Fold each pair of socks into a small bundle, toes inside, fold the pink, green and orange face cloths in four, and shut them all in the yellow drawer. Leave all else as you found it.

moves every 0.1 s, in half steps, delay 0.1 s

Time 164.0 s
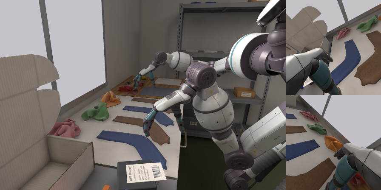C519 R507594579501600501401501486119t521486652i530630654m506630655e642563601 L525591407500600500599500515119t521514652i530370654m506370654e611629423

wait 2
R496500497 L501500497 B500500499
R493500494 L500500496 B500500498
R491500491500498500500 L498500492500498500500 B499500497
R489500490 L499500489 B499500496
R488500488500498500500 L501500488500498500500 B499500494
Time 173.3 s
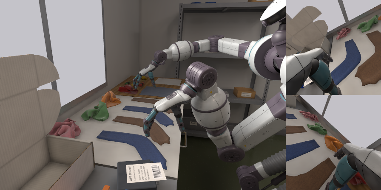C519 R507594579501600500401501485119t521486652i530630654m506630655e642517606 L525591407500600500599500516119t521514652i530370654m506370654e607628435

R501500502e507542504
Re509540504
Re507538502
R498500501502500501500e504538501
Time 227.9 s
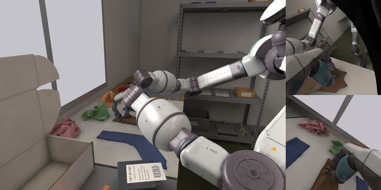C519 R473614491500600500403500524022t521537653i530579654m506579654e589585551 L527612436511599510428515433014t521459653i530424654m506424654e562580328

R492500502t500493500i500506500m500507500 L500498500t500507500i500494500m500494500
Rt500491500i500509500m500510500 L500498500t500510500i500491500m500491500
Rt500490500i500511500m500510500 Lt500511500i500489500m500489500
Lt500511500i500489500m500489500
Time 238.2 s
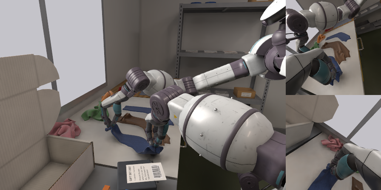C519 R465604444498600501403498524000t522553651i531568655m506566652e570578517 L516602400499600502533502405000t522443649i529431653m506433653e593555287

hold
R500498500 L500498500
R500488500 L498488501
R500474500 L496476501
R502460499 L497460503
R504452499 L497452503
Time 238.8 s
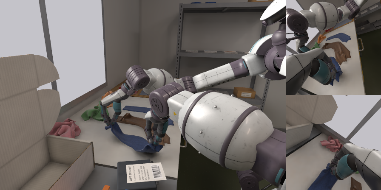C519 R465599444498600501403498524000t522553651i531568655m506566652e569577517 L515598400499600502533502405000t522443649i529431653m506433653e592554287

R503448497 L497448503
R503450497 L497450503
R503452497e488472501 L499452502
R504454499 L499454502
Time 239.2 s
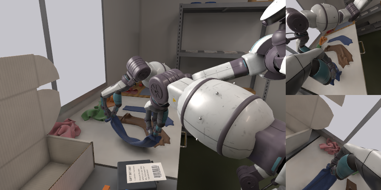C519 R466588443498600501403498524000t522553651i531568655m506566652e567572516 L515587401499600502533502405000t522443649i529431653m506433653e590553288

R502454501 L501458504
R505458503 L502458508
R507458513 L507458517
R513458526 L511456528e478494512
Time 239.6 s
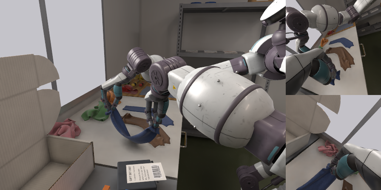C519 R467581444498600501403498524000t522553651i531568655m506566652e565568517 L515579402499600502533503406000t522443649i529431653m506433653e588552289

R517458541 L517458541
R520460553e506472556 L519460549
R521468557e508462570 L521466555
R520474561e512470569 L523474558500502500500
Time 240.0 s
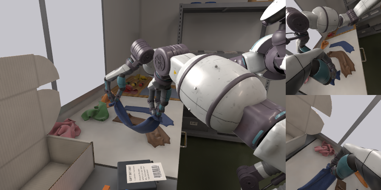C519 R470572453497600501403497524000t522553651i531568655m506566652e567563527 L519571412499600502533503406000t522443649i529431653m506433653e581552294

R520486561e520492559 L523484558
R520492561 L522494558
R523498562 L523498562
R524502566 L524502566
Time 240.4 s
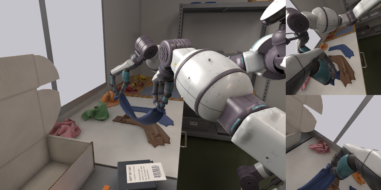C519 R475570465497600501403497524000t522553651i531568655m506566652e571563538 L523569423499600502532502405000t522443649i529431653m506433653e574555301

R523502573 L523500571
R524500576 L524500574
R525500578e538504565 L527500578
R525500580e540502566 L527500580
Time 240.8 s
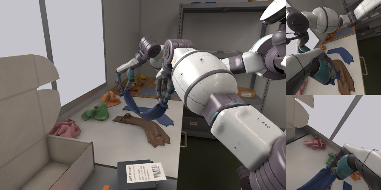C519 R481571482497600500403497524000t522553651i531568655m506566652e578565550 L529569440499600503532503405000t522443649i529431653m506433653e564559312

R526500582e541500564 L528500582
R526500584 L528500584
R527500586 L528498584
R526500584 L526500584e455506574
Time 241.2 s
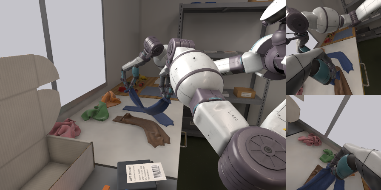C519 R485570497497600501403497524000t522553651i531568655m506566652e587566562 L534569455500600503532503405000t522443649i529431653m506433653e555563326

R526500582 L526500582
R525500580 L527500580
R525502578 L527500578
R524500576e551496551 L524500574
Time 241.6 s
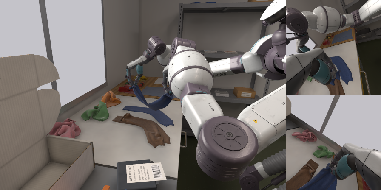C519 R491571515498600500403498524000t522553651i531568655m506566652e597567573 L539569473500600503532503405000t522443649i529431653m506433653e547564341

R523500573e548492547 L525500570
R522500569 L524500566
R520502561 L522500560
R519504557 L521504557
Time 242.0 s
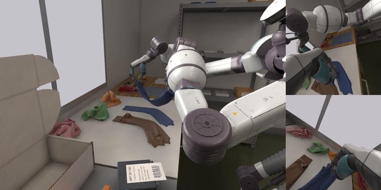C519 R495571527498600500403498524000t522553651i531568655m506566652e606566581 L543569484500600503532503405000t522443649i529431653m506433653e542565355

R517508556 L520510553
R516514554 L519514551
R517520549e540514520 L517520547
R517524547e539518517 L516524545
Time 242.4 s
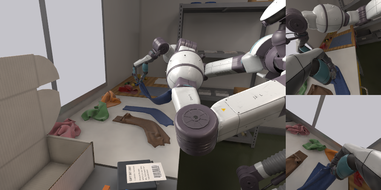C519 R499573537498600500403498524000t522553651i531568655m506566652e614567586 L547572494500600503532503405000t522443649i529431653m506433653e540567366

R514526546 L517526543
R513528542 L516528539
R512524532 L512522532
R508516523 L508516521
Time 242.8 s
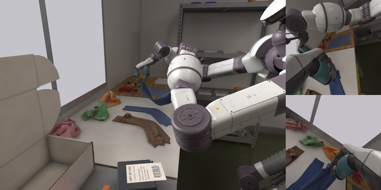C519 R502578546498600500403498524000t522553651i531568655m506566652e621569589 L550577502500600503532503405000t522443649i529431653m506433653e540570373

R505508511 L505508511
hold
hold
hold
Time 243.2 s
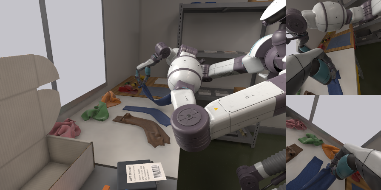C519 R503579547498600500403498524000t522553651i531568655m506566652e623569590 L551578504500600503532503405000t522443649i529431653m506433653e540570374

hold
hold
hold
R498508499 L499508498
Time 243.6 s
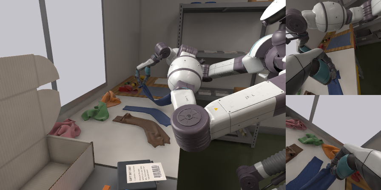C519 R503579547498600500403498524000t522553651i531568655m506566652e623569590 L551578504500600503532503405000t522443649i529431653m506433653e540570374

R498518499 L499518498
R498532499 L499530496e506510490
R496536499 L497538497e507512486
R494540500 L497540495e510518485
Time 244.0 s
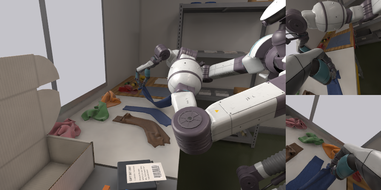C519 R502584547498600500403498524000t522553651i531568655m506566652e624572590 L551583503499600503532503405000t522443649i529431653m506433653e541572372

R493538496 L496538493500500500500e512520484
R493536496 L496536491
R490534494 L495536489
R485532491 L492536486
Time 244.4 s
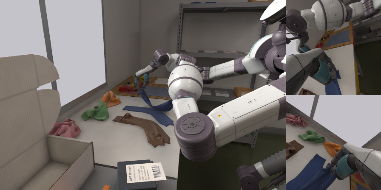C519 R500593546498600500403498524000t522553651i531568655m506566652e624575588 L550591501499600503532503405000t522443649i529431653m506433653e543576369

R482532488 L487532483
R480532487501500502500 L486532479
R479532485 L484530477
R477530481 L483530475
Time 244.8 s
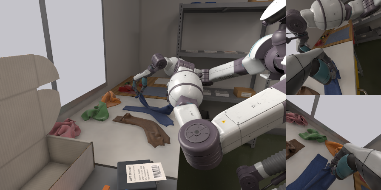C519 R496599543497600501403497524000t522553651i531568655m506566652e622578586 L547598497499600503532503405000t522443649i529431653m506433653e546579363

R475528482 L483530475
R477528481 L483530475
R477528481e484508486 L484528477
R477528483 L484528477
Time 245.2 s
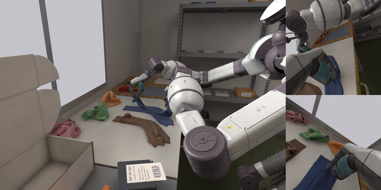C519 R492604540497600501403497524000t522553651i531568655m506566652e618580582 L544603493499600503532503405000t522443649i529431653m506433653e549581357

R477528483 L484528477
R479528483 L485528475
R478528481 L483528475
R478526481 L483528475
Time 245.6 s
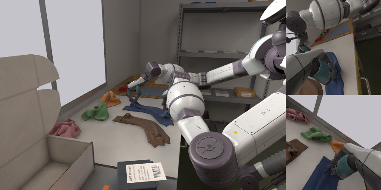C519 R487610537497600501403497524000t522553651i531568655m506566652e615583578 L541609488499600503532503405000t522443649i529431653m506433653e552583351

R478526481 L484526477e509498473
R481520484 L487520481
R487514491 L490514484
hold
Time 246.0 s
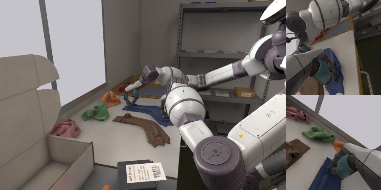C519 R484614534497600501403497524000t522553651i531568655m506566652e612585575 L538613484499600503532503405000t522443649i529431653m506433653e553583347

R498502499 L497502497
hold
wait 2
R500498500t502518493i498483493m500497499 L500498500t502488495i500512495m500504498
R500496500t501508497i498491496m500500501 L500496500t501498499i500506498m500500499
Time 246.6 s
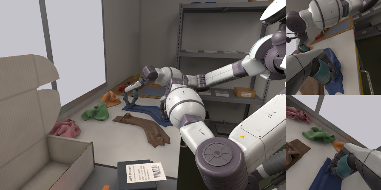C519 R483614534497600501403497524000t522553651i531568655m506566652e612585575 L538613484499600503532503405000t522443649i530431653m506433653e554583346

R498494501t500494501i498502499m500506502 L499494498t500512503i500496501m500493501
R496494501t500493502m500504502 L499494496t500513504m500494502
R496496501t501488502i500505499m499507501 L499496496t500515503i500493501m500492502
R496498501t500493501i500504500m499503500 L499498496t500507502i500497501m500497501
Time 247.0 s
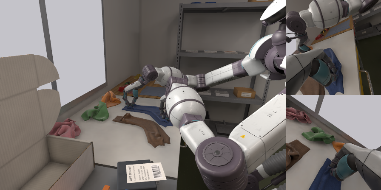C519 R483613534497600501403497524008t522544653i530572654m506573654e611584575 L537612483499600503532503405012t521458653i530426654m506425654e554582346

R494500502t500494500i500505500m500505500 L498498494t500507500i500495500m500496500
R490500501t500498500i500502501m500502500 L497498490t500502500i500498500m500499500
R490500501t500496500i500505500m500504500 L499500488t500504500i500495500m500496500
R492500500t500498500i500502500m500502500 L499502490t500502500i500498500m500498500
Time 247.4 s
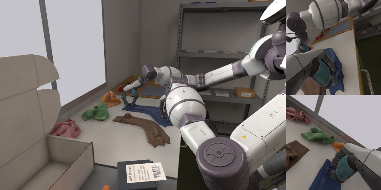C519 R481613534497600501403497524015t521540653i530576654m506576654e610584574 L537612482499600503532503405018t521461653i530423654m506423654e554582344

R494500502t500495500i500505500m500505500 L500502494t500505500i500496500m500495500
Rt500493500i500507500m500507500 Lt500507500i500493500m500493500
Rt500491500i500509500m500509500 L499500498t500510500i500490500m500491500
Lt500508500i500492500m500492500
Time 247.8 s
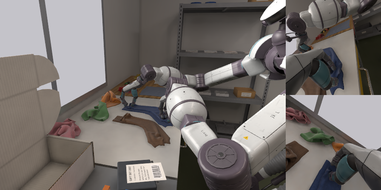C519 R480613534497600501403497524030t521533653i530584654m506584654e610584574 L537612481499600503532503405034t521469653i530415654m506415654e554582343

Li500495500
hold
hold
R500502500 L500502500
R500506500 L500504500
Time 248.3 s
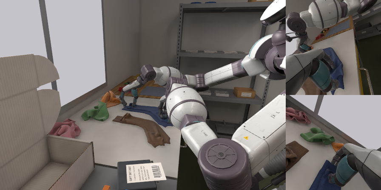C519 R480613534497600501403497524037t521529653i530587654m506587654e610584574 L537612481499600503532503405043t521474653i530410654m506410654e554582343

R499510498 L500510500
R499514498 L500514500
R500516500 L500516500
R500514500 L500512500
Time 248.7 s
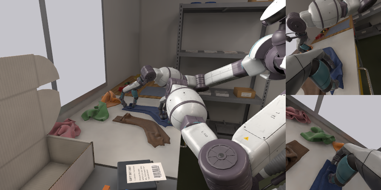C519 R480616534497600501403497524037t521529653i530587654m506587654e610585573 L537614481499600503532503405043t521474653i530410654m506410654e555583343

R500510500 L500510500
R500508500
hold
Rt501498500
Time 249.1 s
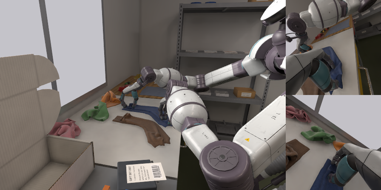C519 R480616534497600501403497524036t521530653i530587654m506587654e610585573 L537615481499600503532503405043t521474653i530410654m506410654e555583343

Rt501498501 Lm500499501
Lt501501501
Rt500501500i500498500m500498500 L499506502t500498500i500502500m500502500
R502508499500500500500t500503500 L497506505t501494500i500503500
R504508501t500501500i500500501m500499500 L497508505t501485497i500509499m500505499
R506508500t500502500i500498500m500498500 L497508505t502476494i500514497m500507498
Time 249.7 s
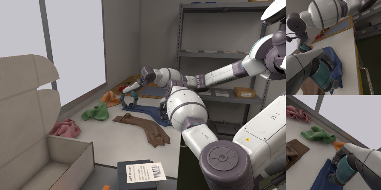C519 R481616534498600501403498524033t521532653i530585655m506585654e610586573 L537615481499600503532503405034t522468653i530413654m506413654e555584343

Rt500503500i500495500m500496500 L498506507t502476493i500516496m500509498
R504508499t501505499i500495499m500498499 L498506507i500513497m500507499
R506508500t500498501i500499500m500499500 L498504507t501491497i500508498m500506499
R506508500t500501500i500498500m500497500 L498502507t500495499i500507499m500504500
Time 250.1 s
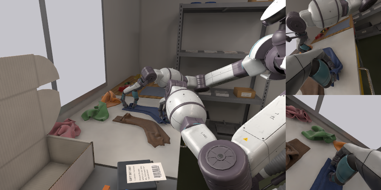C519 R482616534498600501403498524026t521535652i530581654m506582654e611586574 L537616482499600503532503405003t523448647i530426652m506422652e555584345

R506506498t500501501i500497501 L498502507t501492498i500508498m500504500
R506506498t500501501i500496500m500496500 L498502507m500504500
R506506498t500501501i500495500m500496500 L498504507t501489497i499510498m500504500
R506508500t500502501i500496500m500496501 L498504507t501490497m500504500
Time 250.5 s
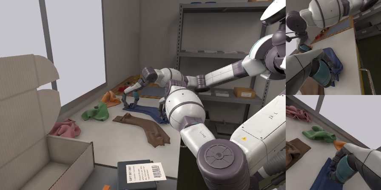C519 R483616533497600501403497524019t521539653i530578655m506579654e612586574 L536615483499600503532503405000t523448648i530427652m506427652e554584346

R506508500t500502501i500495500m500496501 L498504507t501488496i499511496m500504499
R506508500t500502501m500496500 L498504507t501486495i500512496m500505499
R506508500t500503500i500495499m500495499e506496507 L496504507
R506508500t501504499i500495499 L496504507t502485495i500513496
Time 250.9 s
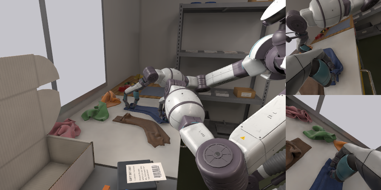C519 R484616533497600501403497524008t521544653i530573655m506573655e613586575 L536615485499600503532503405000t522448649i530428653m506429652e554584347

R506508500t502514495i500488496m500494497 L498504507m500505498
R506508498t502522492i500484494m501492497 L498506507t502484494i499513495
R504506499t502521492i499485494m501493497 L498506507t502483494i499514495
Ri499485494 Lm501505499
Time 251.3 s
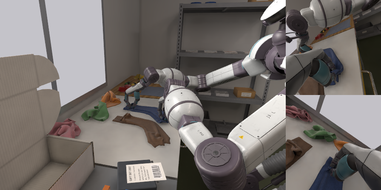C519 R485616533497600501403497524000t522549651i530569654m506568653e614586575 L535615486499600503532503405000t522448650i530429653m505430652e554584348

Rt502521492i499484494m500495498
Rm500494498 Lt502483493i500515494m501506498
Ri499483493 Lt502482493
Rt503521491i499482493m500493497 L500506500
Rt503522491
hold
Lm500506498
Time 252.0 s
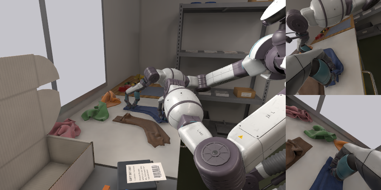C519 R485616533497600501403497524000t521550652i529569655m506567653e614586575 L535615486499600503532503405000t522448651i531429654m506430653e553584348

hold
R500502500
R500500500 Li498515494
R498494501499500498500t502516494i500487495m501496498
R498490501t501504499i500495498m500501500
R496488501t500494501i501503500m500506501
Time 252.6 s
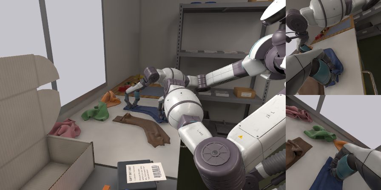C519 R485615533498600500403498524000t521549652i529569655m506567653e613585575 L535615486499600503532503405000t521448651i529429653m506430653e553584348

R496492501499500498500t500495501m500505501 Lm501506497
R496492501t500491501i500506500m500507501
R496494499499500498500t500496501i500503500m500503501
R496496499499500498500t500495500i500504500m500504500
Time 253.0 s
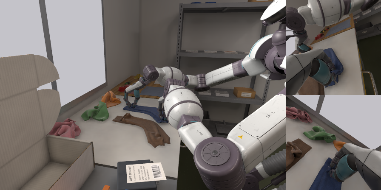C519 R485614533499600500403499524012t521542653i530574654m506575655e612584575 L535615486499600503532503405000t521448651i529429653m506430653e553584348

R494498502t500499500i500502500m500501500
R492498502499500496500t500496500i500505500m500504500
R490500503t500498500i500502500m500502500
R486500504499500496500t500495500i500504500m500505500
